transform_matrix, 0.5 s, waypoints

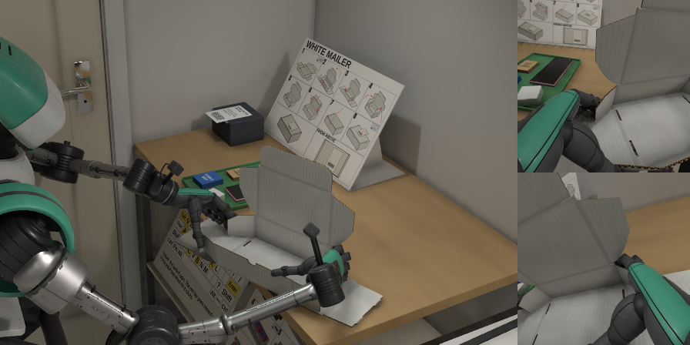R 640 -185 871, -24 83 -51, 97 25 -6, 96, tips 20 -37 106, 22 129 106, 4 131 108, -12 131 104, -30 124 84. L 527 11 859, 31 -57 -76, -88 -48 0, 96, tips 15 15 121, 21 -109 123, 4 -98 125, -12 -99 122, -28 -100 105. Base. Camera -12 -1390 1834, 36 80 -48, 92 -40 2
right matrix: -0.082 0.967 -0.243 0.640 0.505 0.250 0.826 -0.185 0.859 -0.055 -0.509 0.871; gripper: 0.096; thumb: 0.020 -0.037 0.106; index: 0.022 0.129 0.106; middle: 0.004 0.131 0.108; ring: -0.012 0.131 0.104; little: -0.030 0.124 0.084
left matrix: 0.358 -0.880 0.312 0.527 -0.668 -0.475 -0.573 0.011 0.652 -0.003 -0.758 0.859; gripper: 0.096; thumb: 0.015 0.015 0.121; index: 0.021 -0.109 0.123; middle: 0.004 -0.098 0.125; ring: -0.012 -0.099 0.122; little: -0.028 -0.100 0.105
base: 0.000 0.000 0.000

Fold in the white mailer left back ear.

right matrix: -0.106 0.968 -0.227 0.641 0.501 0.249 0.829 -0.182 0.859 -0.026 -0.511 0.860; thumb: 0.001 -0.027 0.112; index: 0.022 0.129 0.107; ring: -0.013 0.130 0.104; little: -0.031 0.124 0.084
left matrix: 0.360 -0.880 0.311 0.530 -0.668 -0.475 -0.573 0.010 0.652 -0.001 -0.759 0.860; gripper: 0.064; thumb: 0.016 -0.017 0.127; index: 0.021 -0.090 0.128; middle: 0.004 -0.087 0.125; ring: -0.012 -0.095 0.121; little: -0.028 -0.096 0.107
